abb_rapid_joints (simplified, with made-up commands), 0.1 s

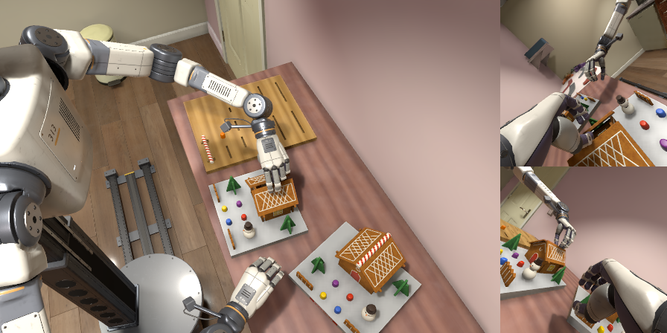R joints -3 51 -26 95 -27 25 66, 490 -228 111, 46 49 -74, 52 53 67, 30, tips 15 24 124, 21 69 126, 4 69 125, -12 70 122, -27 72 109. L joints 49 29 -65 76 106 -48 -68, 558 8 145, 6 -34 -94, -5 94 -35, 22, tips 15 -29 124, 24 -66 125, 6 -65 126, -10 -40 66, -22 -39 60. Torso joints 891. Base. Camera 463 -589 1070, 4 59 -81, 98 -16 -7
T_ROB_R: MoveAbsJ [-3.3,50.7,-26.4,94.6,-27.2,25.3,66.4], v10, fine, tool0;
T_ROB_R: g_MoveTo 30.1;
T_ROB_R: Set_thumb [15.0,24.1,124.1];
T_ROB_R: Set_index [21.0,69.4,125.5];
T_ROB_R: Set_middle [4.1,68.9,125.4];
T_ROB_R: Set_ring [-12.4,69.7,121.7];
T_ROB_R: Set_little [-27.5,72.0,109.2];
T_ROB_L: MoveAbsJ [49.4,28.6,-65.5,76.2,106.1,-48.0,-68.2], v10, fine, tool0;
T_ROB_L: g_MoveTo 21.9;
T_ROB_L: Set_thumb [15.1,-28.7,124.5];
T_ROB_L: Set_index [23.6,-65.7,125.4];
T_ROB_L: Set_middle [5.7,-65.4,125.6];
T_ROB_L: Set_ring [-10.0,-39.9,66.1];
T_ROB_L: Set_little [-21.7,-38.7,59.8];
Set_torso [890.6];
Set_base [0.0,0.0,0.0];

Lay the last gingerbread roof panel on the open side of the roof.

T_ROB_R: g_MoveTo 30.2;
T_ROB_R: Set_thumb [15.1,23.6,124.5];
T_ROB_R: Set_index [21.0,68.8,125.7];
T_ROB_R: Set_ring [-12.5,70.2,121.8];
T_ROB_R: Set_little [-27.4,72.2,109.2];
T_ROB_L: MoveAbsJ [49.7,28.7,-65.9,76.4,105.5,-48.0,-67.6], v20, fine, tool0;
T_ROB_L: g_MoveTo 22.5;
T_ROB_L: Set_thumb [15.1,-28.3,124.6];
T_ROB_L: Set_index [23.4,-65.4,124.7];
T_ROB_L: Set_middle [6.6,-65.5,125.5];
T_ROB_L: Set_little [-21.4,-38.8,59.8];
Set_base [0.1,-0.1,0.0];
